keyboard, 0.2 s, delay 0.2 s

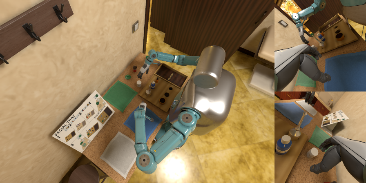R 75 1099 747, 0 100 -1, -75 0 -66, 67, tips 15 6 125, 21 88 125, 4 88 125. L 58 1060 378, 0 100 0, -15 0 -99, 70, tips 15 -4 125, 21 -89 126, 4 -90 125. Base. Camera 1223, 1 89 46, 100 -1 0

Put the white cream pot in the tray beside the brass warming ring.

R> a11 f23 s10
